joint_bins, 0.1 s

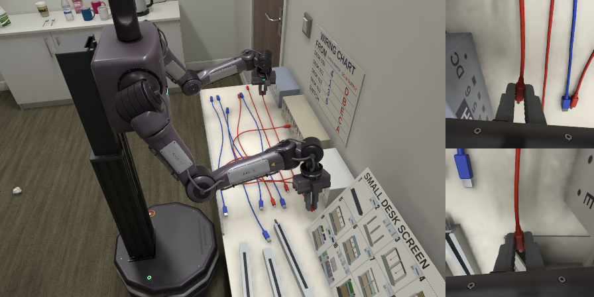R joints 24 16 -13 81 23 -102 66, 566 -337 816, 3 -26 -97, 99 11 1, 12. L joints 26 14 9 75 -34 -99 101, 573 393 818, 4 26 -97, -99 14 0, 12. Torso joints 716. Base. Camera 210 -1009 1699, 8 75 -65, 99 -14 -4

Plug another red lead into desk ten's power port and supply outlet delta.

123 127 132 135 123 130 117 1 124 126 132 134 121 129 119 0 128 128 128 128
